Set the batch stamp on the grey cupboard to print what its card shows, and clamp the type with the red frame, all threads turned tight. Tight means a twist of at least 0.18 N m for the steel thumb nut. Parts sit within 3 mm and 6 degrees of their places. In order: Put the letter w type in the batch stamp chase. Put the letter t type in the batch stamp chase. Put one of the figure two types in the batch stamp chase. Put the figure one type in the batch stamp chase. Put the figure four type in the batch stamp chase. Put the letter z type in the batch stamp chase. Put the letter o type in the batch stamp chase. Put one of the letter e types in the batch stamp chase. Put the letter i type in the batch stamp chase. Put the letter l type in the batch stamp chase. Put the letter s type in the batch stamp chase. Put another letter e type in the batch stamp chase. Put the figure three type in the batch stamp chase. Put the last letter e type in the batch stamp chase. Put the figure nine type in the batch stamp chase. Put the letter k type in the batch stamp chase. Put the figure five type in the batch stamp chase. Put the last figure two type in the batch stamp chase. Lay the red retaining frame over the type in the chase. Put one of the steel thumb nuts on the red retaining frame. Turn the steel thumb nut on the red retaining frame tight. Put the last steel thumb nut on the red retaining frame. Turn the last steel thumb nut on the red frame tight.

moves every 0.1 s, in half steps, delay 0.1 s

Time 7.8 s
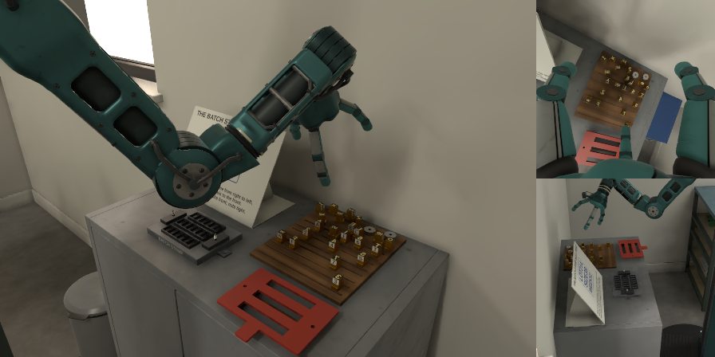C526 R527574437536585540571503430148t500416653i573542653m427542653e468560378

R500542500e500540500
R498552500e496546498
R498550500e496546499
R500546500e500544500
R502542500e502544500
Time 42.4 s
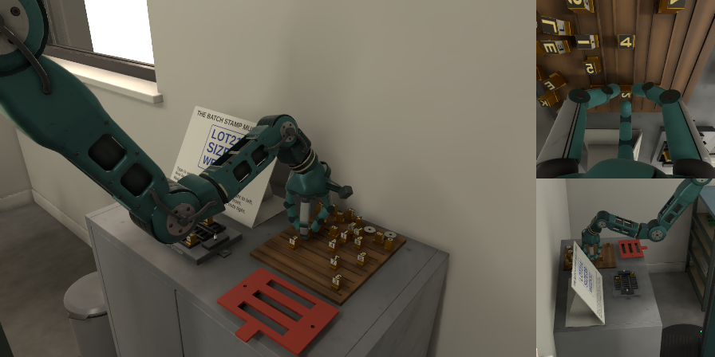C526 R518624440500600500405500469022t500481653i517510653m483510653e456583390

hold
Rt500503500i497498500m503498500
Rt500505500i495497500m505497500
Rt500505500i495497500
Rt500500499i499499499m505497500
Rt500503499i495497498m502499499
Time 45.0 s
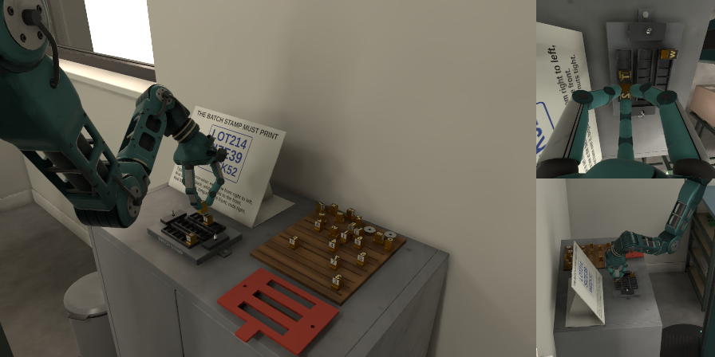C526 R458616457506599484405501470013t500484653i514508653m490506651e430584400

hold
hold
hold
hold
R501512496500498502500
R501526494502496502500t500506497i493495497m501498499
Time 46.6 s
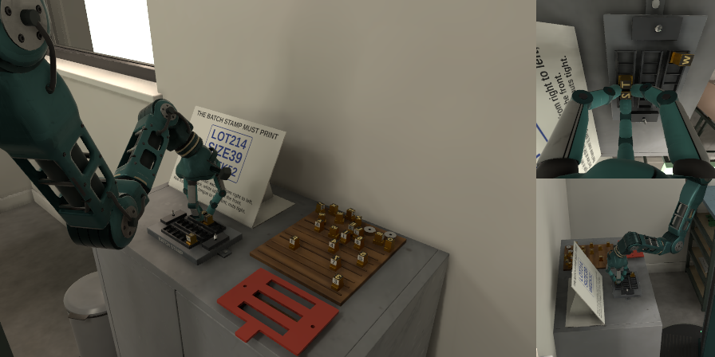C526 R459622455501600498405501468013t500484653i514508653m490506652e430589390

Ri495495497m500499500
Ri495495497m500499500
Rt500504498i496497498m500499500
Rt500501500i499499500
Rt500499500i501500500m500500499
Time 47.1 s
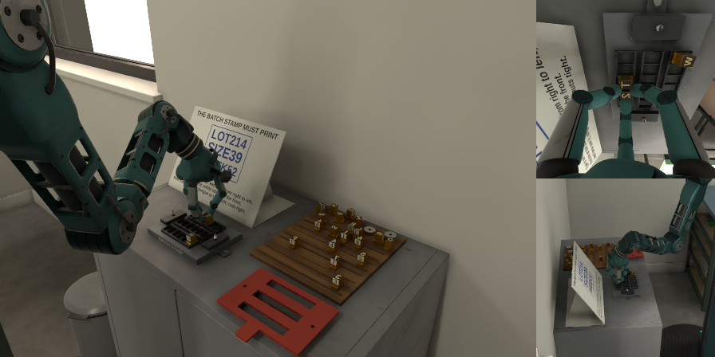C526 R459622455501600500405501469013t500484653i514508653m490506651e430589389

R500500500t500499500i501501500m499501500
Rt500498500i502501500m498501500
Rt500498499i502501499m497502500
Rt500497499i502501499m497502500
Rt500498500i502501500
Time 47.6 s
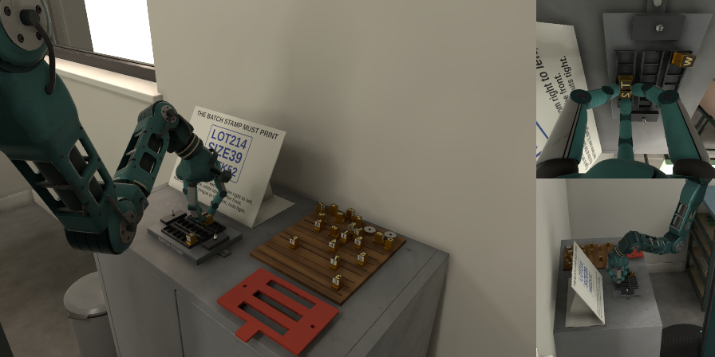C526 R459622455501600500405501469018t500481653i517510653m488507651e430589389

R500496500t500499500m497502501
R500482500i500500499
R504468499t500501500i499500499m497501501
R525468493500496500500
R552478484498492500500
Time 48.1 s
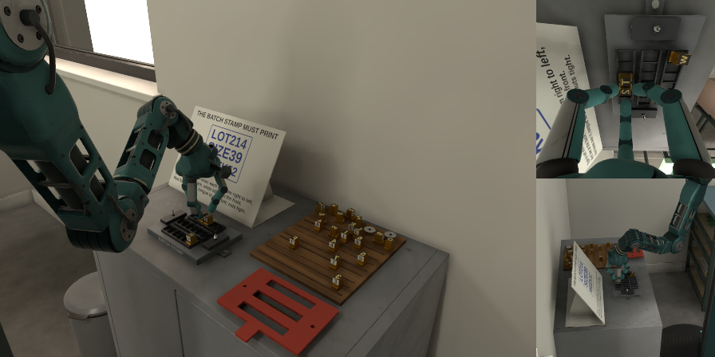C526 R459619455501600500405501469022t500480653i518510652m484509652e431589390

R586486475498488500500
R613490470496484499500
R629494472498480498500
R632496478500480498500
R632500489500480498500
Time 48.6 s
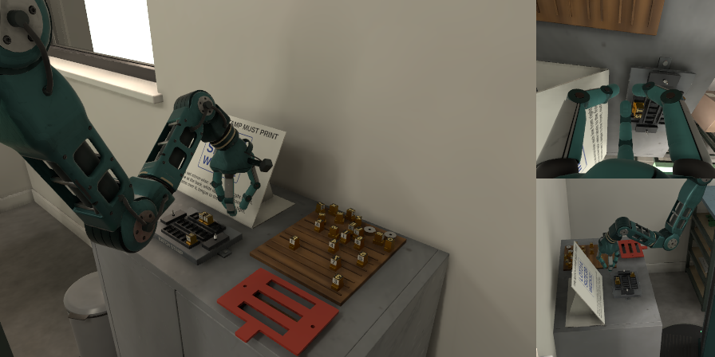C526 R482615449501600498410500457023t500480653i517510652m484510652e440588390

R632500505502482496500
R625502530505484495500
R616502553507488493500
R598504571507492493500
R579508577507494495500
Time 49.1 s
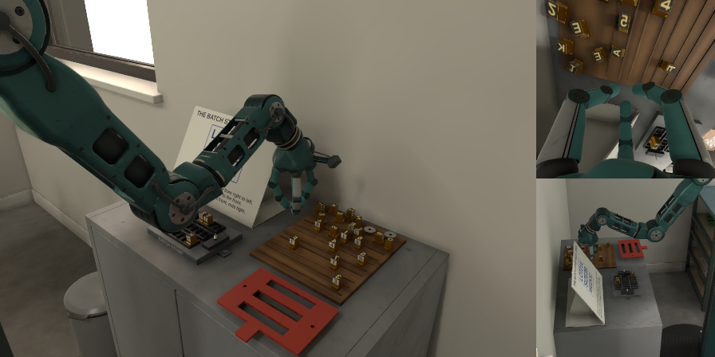C526 R512615451503600501417503445023t500480653i517510652m484510652e457580395

R556512568505496495500
R536514551
R517518528504500497500
R505520511
R498516500
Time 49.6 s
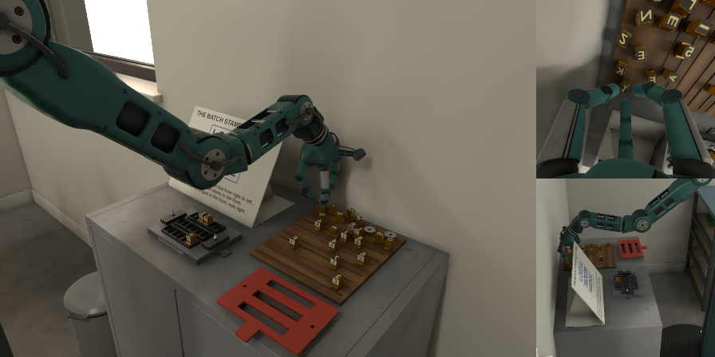C526 R529618467507600505419508442023t500480653i517510652m484510652e467567405

R498506500500500500500
hold
R498500502
hold
hold
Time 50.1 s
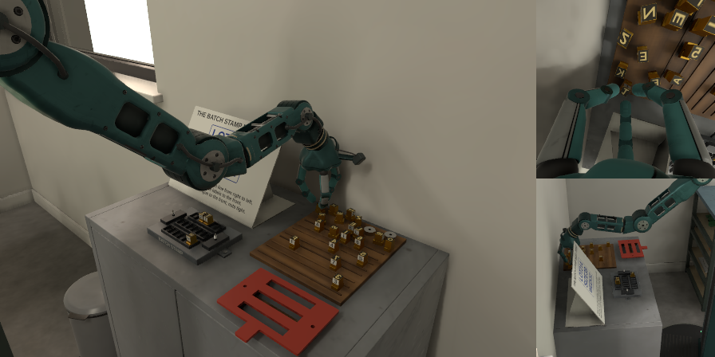C526 R529621467507600505419508442023t500480653i517510652m484510652e467568405

hold
R500506500
R500512502
R500518502
R500518502
R498512500
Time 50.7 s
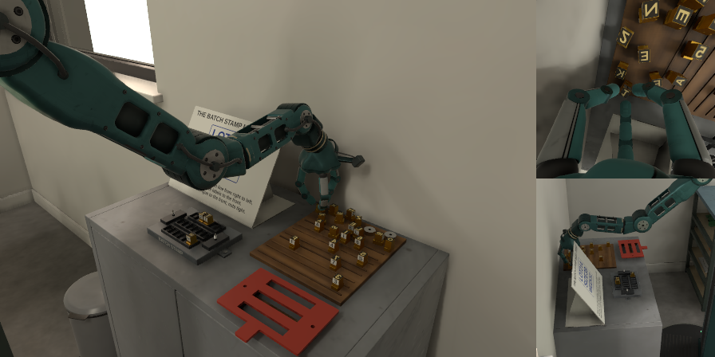C526 R529623468507600505419508442023t500480653i517510652m484510652e467567405

R500504500
hold
hold
Rt500503500i498499500m502499500
Rt500505500i493496500m504498500
Rt500505500i496498500
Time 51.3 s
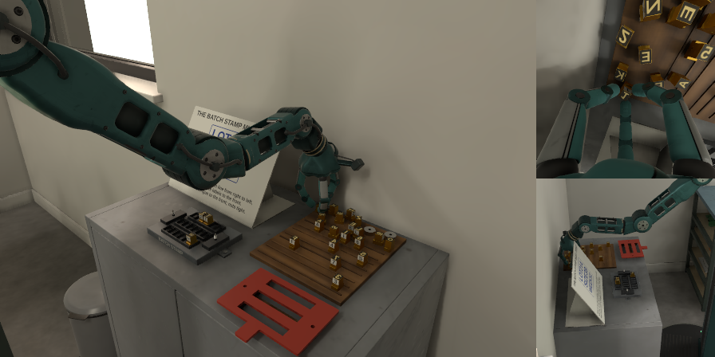C526 R529624468507600505419508442021t500482653i517510652m484509652e467568405

Rt500505500i496498500m504498500
Rt500502499i498499499m501500500
Rt500505498i494496497m505497498
hold
Rt500504498m504498498
